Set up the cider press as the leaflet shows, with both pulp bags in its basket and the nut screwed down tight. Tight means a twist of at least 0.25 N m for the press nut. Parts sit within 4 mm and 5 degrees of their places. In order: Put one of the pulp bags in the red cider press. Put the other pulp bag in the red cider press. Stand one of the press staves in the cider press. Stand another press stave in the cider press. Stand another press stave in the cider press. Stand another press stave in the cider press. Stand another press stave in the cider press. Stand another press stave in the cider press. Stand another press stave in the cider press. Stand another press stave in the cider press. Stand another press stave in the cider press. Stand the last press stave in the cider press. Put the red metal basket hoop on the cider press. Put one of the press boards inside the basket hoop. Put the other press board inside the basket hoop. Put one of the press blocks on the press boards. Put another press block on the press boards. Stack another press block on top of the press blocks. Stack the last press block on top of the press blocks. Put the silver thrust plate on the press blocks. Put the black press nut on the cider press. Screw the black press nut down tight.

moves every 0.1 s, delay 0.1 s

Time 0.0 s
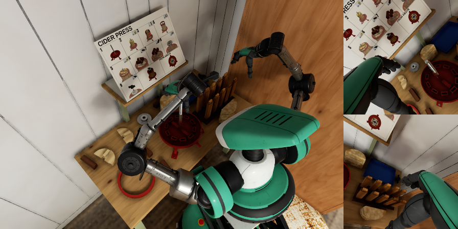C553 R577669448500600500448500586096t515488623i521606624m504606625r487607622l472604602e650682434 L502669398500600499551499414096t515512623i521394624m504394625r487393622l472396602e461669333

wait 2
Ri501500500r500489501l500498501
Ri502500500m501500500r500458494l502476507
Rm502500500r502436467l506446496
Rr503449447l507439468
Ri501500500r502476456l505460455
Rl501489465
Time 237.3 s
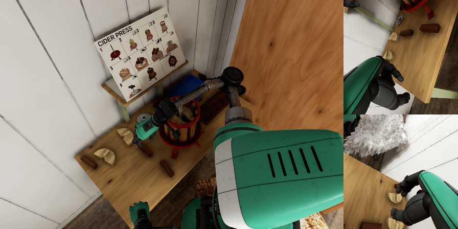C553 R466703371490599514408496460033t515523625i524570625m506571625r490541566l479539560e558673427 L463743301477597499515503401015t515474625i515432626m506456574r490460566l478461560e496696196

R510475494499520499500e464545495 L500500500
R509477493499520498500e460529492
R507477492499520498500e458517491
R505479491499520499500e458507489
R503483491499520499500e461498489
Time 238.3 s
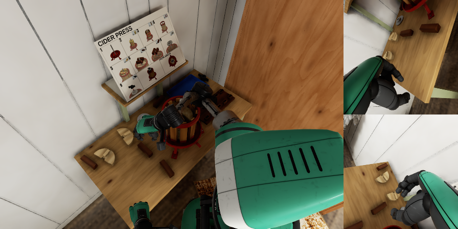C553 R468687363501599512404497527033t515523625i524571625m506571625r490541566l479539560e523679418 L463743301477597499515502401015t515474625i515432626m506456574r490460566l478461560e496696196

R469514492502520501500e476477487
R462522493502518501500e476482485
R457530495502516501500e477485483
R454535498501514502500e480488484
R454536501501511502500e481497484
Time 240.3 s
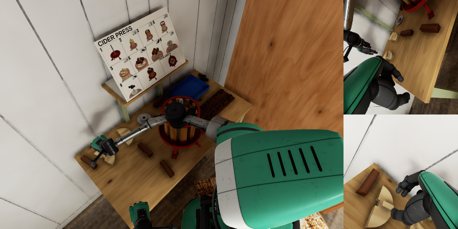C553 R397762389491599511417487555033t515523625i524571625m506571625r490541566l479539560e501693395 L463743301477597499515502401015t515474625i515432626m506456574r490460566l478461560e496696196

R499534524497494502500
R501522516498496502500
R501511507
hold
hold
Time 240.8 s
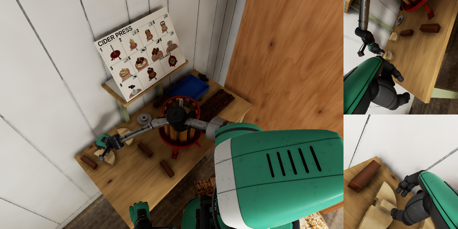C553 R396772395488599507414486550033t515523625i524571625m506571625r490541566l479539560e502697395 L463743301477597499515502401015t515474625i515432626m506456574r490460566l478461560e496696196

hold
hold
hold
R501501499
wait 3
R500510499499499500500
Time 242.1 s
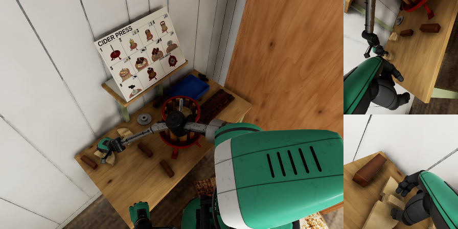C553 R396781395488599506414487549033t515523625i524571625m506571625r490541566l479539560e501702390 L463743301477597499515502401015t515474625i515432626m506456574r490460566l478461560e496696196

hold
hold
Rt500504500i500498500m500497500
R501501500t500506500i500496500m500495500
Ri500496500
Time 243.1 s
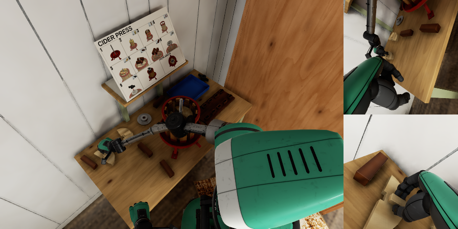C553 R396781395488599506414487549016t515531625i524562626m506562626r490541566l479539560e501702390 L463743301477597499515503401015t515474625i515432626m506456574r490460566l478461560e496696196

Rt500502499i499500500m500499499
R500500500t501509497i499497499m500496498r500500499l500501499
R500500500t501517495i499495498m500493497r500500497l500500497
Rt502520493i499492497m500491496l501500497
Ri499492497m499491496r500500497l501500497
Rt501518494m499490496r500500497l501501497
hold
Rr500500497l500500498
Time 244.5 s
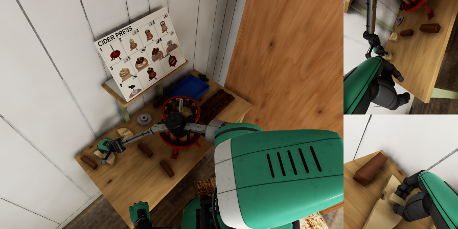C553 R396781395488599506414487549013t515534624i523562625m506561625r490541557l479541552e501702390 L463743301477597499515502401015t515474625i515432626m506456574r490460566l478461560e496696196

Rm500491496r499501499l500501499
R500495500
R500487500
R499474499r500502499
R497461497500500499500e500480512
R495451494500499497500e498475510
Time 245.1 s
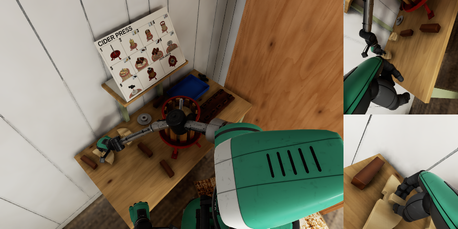C553 R395769394489599506414487549013t515534624i523562625m506561625r490543556l478542551e502698394 L463743301477597499515502401015t515474625i515432626m506456574r490460566l478461560e496696196

R495445492501499496500e497474509
R498443491501500496500e499476509
R502442491500500497500e501476511
R509442490500500498500e506475514
R517444489500500498500
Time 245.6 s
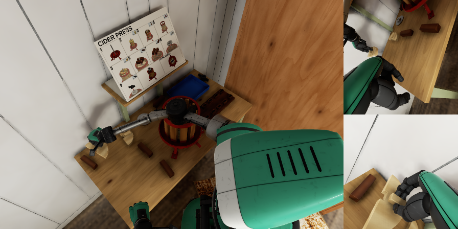C553 R396744390493600507413491549013t515534624i523562625m506561625r490543556l478542551e503685400 L463743301477597499515502401015t515474625i515432626m506456574r490460566l478461560e496696196

R523446489500499499500
R529449490
R534452490500499501500
R537454490e523483521
R538455490499499501500e523483519
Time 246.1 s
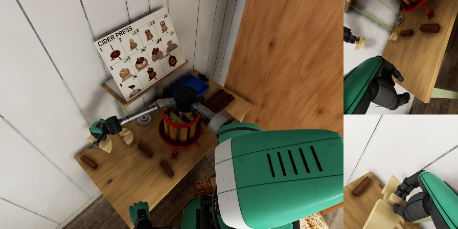C553 R413716384492599508413489547013t515534624i523562625m506561625r490543556l478542551e513676411 L463743301477597499515502401015t515474625i515432626m506456574r490460566l478461560e496696196

R538455490499499501500e523484517
R538455491499499501500
R537454491499499501500
R536455492
R535456492499499500500
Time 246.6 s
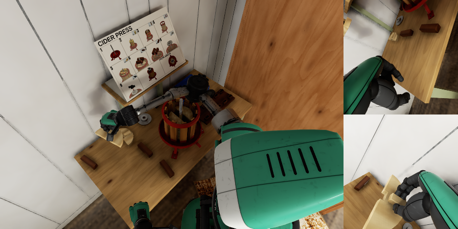C553 R431694380489599506412487546013t515534624i523562625m506561625r490543556l478542551e524670418 L463743301477597499515503401015t515474625i515432626m506456574r490460566l478461560e496696196

R532462493499498500500
R526470494
R517481496500499500500
R507490498500500500500
hold
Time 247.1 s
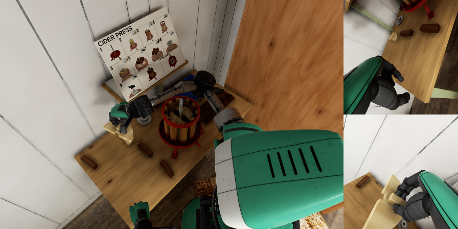C553 R441683378488599506411486544013t515534624i523562625m506561625r490543556l478542551e528667420 L463743301477597499515502401015t515474625i515432626m506456574r490460566l478461560e496696196

hold
hold
B498498496
B491494484
B480489466
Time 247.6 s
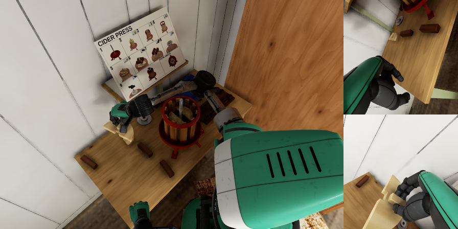C553 R442683380489599506412487546013t515534624i523562625m506561625r490543556l478542551e532667421 L463744303477597500513503401015t515474625i515432626m506456574r490460566l478461560e496696198

B471485449
B464481437
B461479432
B461480433
B466482439
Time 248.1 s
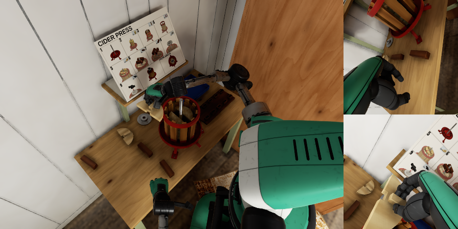C553 R483683412489599508424487564013t515534624i523562625m506561625r490543556l478542551e577667432 L487743331477597504492502400015t515474625i515432626m506456574r490460566l478461560e495696221

B473486451
B483490469
B493496487
hold
hold
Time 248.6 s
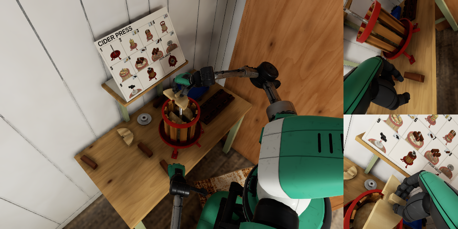C553 R502683422490599509430487571013t515534624i523562625m506561625r490543556l478542551e598667434 L498743342478597506483502402015t515474625i515432626m506456574r490460566l478461560e496696232

hold
hold
hold
hold
R499500499
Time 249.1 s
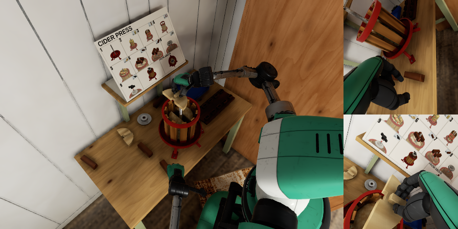C553 R502683422490599509430487571013t515534624i523562625m506561625r490543556l478542551e598667434 L498743342478597506483502402015t515474625i515432626m506456574r490460566l478461560e496696232

hold
hold
R507502505
R512504511
R519497517
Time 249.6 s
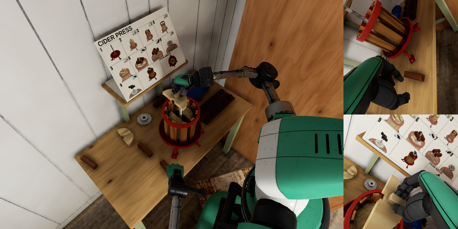C553 R504684424491599509430487571013t515534624i523562625m506561625r490543556l478542551e601668434 L498743342478597506483503402015t515474625i515432626m506456574r490460566l478461560e496696232

R523488521
R527489524
R526499524
R521517521
R514534515
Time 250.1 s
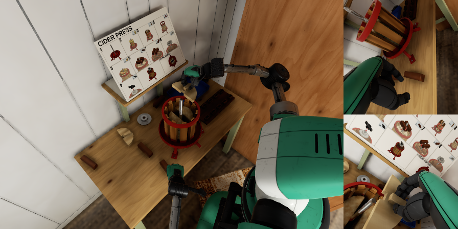C553 R515684435490599509430487571013t515534624i523562625m506561625r490543556l478542551e615670434 L498743342478597506483503402015t515474625i515432626m506456574r490460566l478461560e496696232

R506547509500499499500
R500550504
R497543500
R496532498
R497517498
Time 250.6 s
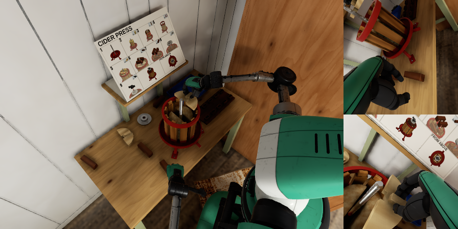C553 R516707437491599509430487570013t515534624i523562625m506561625r490543556l478542551e622674433 L498743342478597506483502402015t515474625i515432626m506456574r490460566l478461560e496696232

hold
hold
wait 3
R501499501
hold
hold
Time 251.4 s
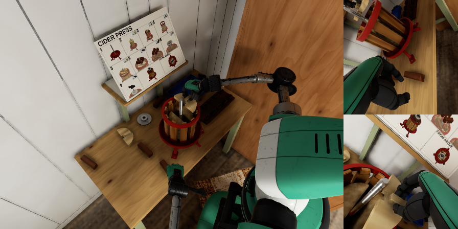C553 R516707437491599509430487570013t515534624i523562625m506561625r490543556l478542551e622674433 L498743342478597506483502402015t515474625i515432626m506456574r490460566l478461560e496696232

hold
R494508494498499500500
R489517489497499499500
R490526490497499499500
R495530496
R500530500
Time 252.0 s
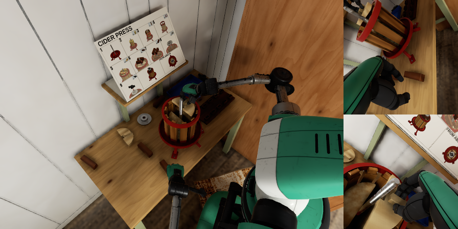C553 R512715434492600506429490570013t515534624i523562625m506561625r490543556l478542551e618675433 L498743342478597506483502402015t515474625i515432626m506456574r490460566l478461560e496696232

R501526500
R501515500
hold
hold
hold
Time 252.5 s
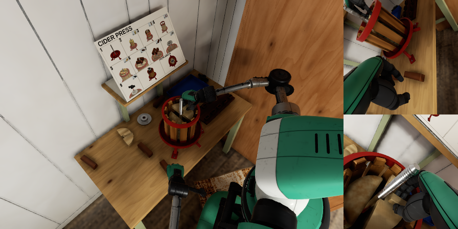C553 R512724434492599505429490570013t515534624i523562625m506561625r490543556l478542551e619677433 L498743342478597506483502402015t515474625i515432626m506456574r490460566l478461560e496696232

hold
R501500500501499500500
R501502500
R501504500
R500505500
R500505500
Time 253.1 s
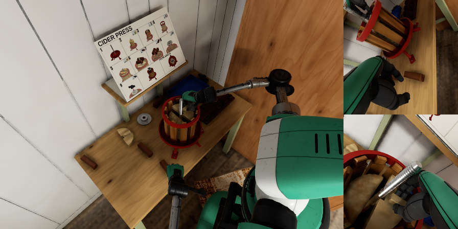C553 R513725434492599506428490569013t515534624i523562625m506561625r490543556l478542551e619677433 L498743342478597506483502402015t515474625i515432626m506456574r490460566l478461560e496696232

R500504499
R500499500
R500499500
hold
hold
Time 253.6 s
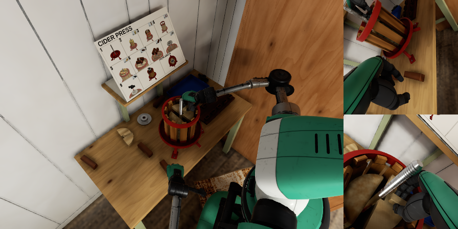C553 R513725434492599506428490569013t515534624i523562625m506561625r490543556l478542551e619677433 L498743342478597506483502402015t515474625i515432626m506456574r490460566l478461560e496696232

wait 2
Li500499500
Lt500505501i500492502m500500507
Lt500518502i501481502m499496525
Lt500530500i504470500m499472545
Rt500517494 Lt500532497i505472497m500448542
Li503481496m501447524
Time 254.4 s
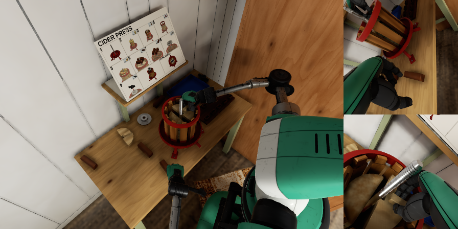C553 R513725434492599506428490569013t515534624i523562625m506561625r490543556l478542551e619677433 L498743342478597506483502402069t515501626i519402627m505432619r490460566l478461560e496696232

Li505492498m501463506
Lm501482500
hold
hold
hold
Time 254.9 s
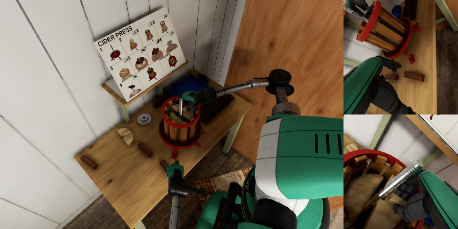C553 R513725434492599506428490569013t515534624i523562625m506561625r490543556l478542551e619677433 L498743342478597506483502402096t515512623i524395625m506394625r490460566l478461560e496696232

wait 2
Rt500509497i500496499m499495498 L489500496500495499500t500490501i500506501m500505500
Rt501500500i500499500m500499500 L477501492500490498500t500484501i500512501m500511500
R500497500t500499500i500501500m500501500 L465502488500485497500t500485501i500511500m500512500
R500494500500500499500t500499500i500502500m500502500 L459503486499482496500t500488500i500506499m500512500
R500490500t500499500i500503500m500502500 L455503485499481496500t500487500i500507499m500512500
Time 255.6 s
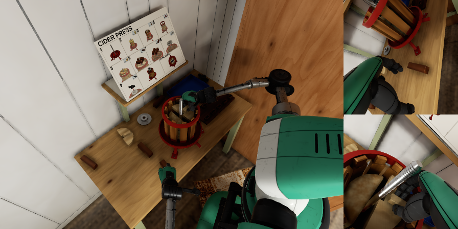C553 R513724434492599506428490569017t515531624i524563625m506563625r490543556l478542551e619677433 L486744337481598502502502400073t515495624i524408626m506407625r490460566l478461560e497695229

R500487500t500498500i500503500m500503500 L454502485500481497500t500486500i500511500m500512500
R501481500t500494500i500504500m500504500r500498503l500499503 L454503485501480497500t500487500i500511500m500512500
R503477502m500504500r500499503 L454502484501480497500t500490500i500511500m500512500
R510479506501498501500r500498506l501498506 L454503484501480496500t500497500i500512500m500512500
R517485511502496502500t500499500r500499504 L455502484501480496500t500499500i500507500m500505500
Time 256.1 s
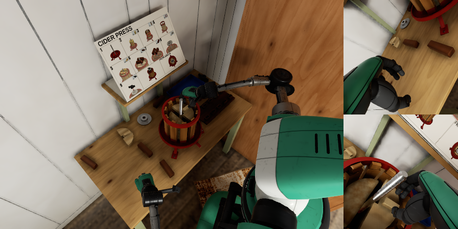C553 R514715435492599507428489568027t515525624i524568625m506568625r490542559l478540554e621675433 L462746329488599497536501407039t515478624i524424626m506426625r490460566l478461560e498695227

R530493518503493503500l500500503 L455502484501480497500t500498500i500506500m500504500e498497503
R540498524504491504500r500500502l500500502 L455502484501480497500i500502499m500502499e497497504
R549499525504490505500r500500502l500500502 L455502484502480497500t501491498i499505499m500505498r500499498l501499498
R552498522504489506500r500500502 L456503484502481497500t500499500i500501500m500501500r501500500l501500500
R553496518504488506500r500500502e558491456 L456502484502481498500t501494499i500504500m500503500r500500499l500500499
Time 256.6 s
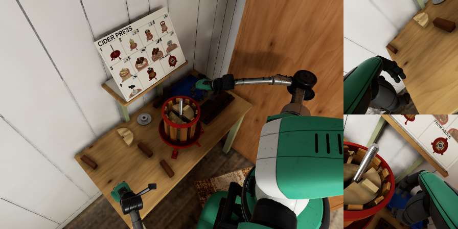C553 R537713447481598512418478553028t515525624i524568625m506568625r490541564l478539559e648670421 L437748320497600497568500427028t515474624i523431625m506431625r490460565l479461559e496694230

R551497514503488505500e549493455 L459502484502482498500t500503501i501499501m500499501r500500501l500500501
R542499510502490504500e536496462 L466502487502485499500i500499500
R531500507502493503500r500499501 L475502491502489499500
R517500503501496502500 L486500496501494500500
hold
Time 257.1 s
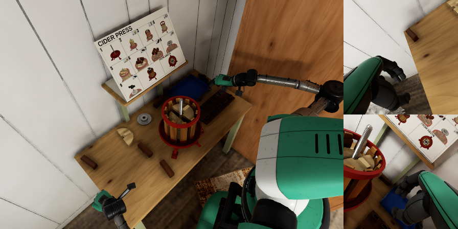C553 R553713451474596513414471541028t515525624i524568625m506568625r490540566l478539559e665668404 L424749315500600499581500442030t515475624i524430625m506431625r490460566l479461559e495695234

hold
L500500500
B501499499
B505495491
R500500501 B512486475
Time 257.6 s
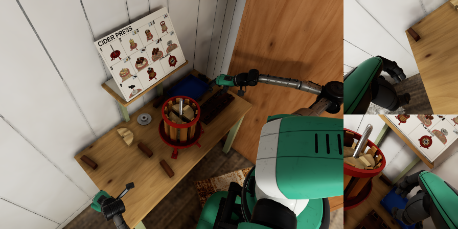C553 R555712452474596513414471543028t515525624i524568625m506568625r490540566l478539559e665668404 L424749319499600500580500441030t515476624i524430625m506431625r490460566l479461559e494695235

B521475458
B528466444
B533460435
B534457430
B534459432
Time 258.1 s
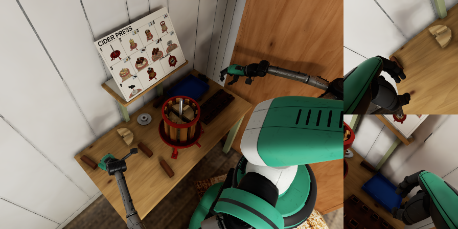C553 R577713479477596517424472558028t515525624i524568625m506568625r490540566l478539559e678668409 L424749372499600499568500427030t515476624i524430625m506431625r490460566l479461559e477695277

B530464439
B524471451
B516481468
B507492486
hold
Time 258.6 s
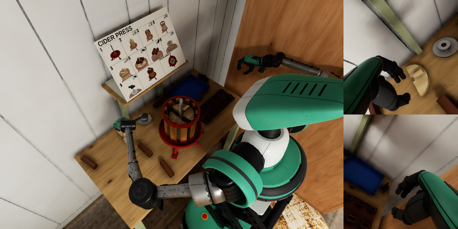C553 R599713496480596520433472569028t515525624i524568625m506568625r490540566l478539559e688668412 L432749412499600499556499417030t515476624i524430625m506431625r490460566l479461559e470695311

hold
hold
hold
hold
hold
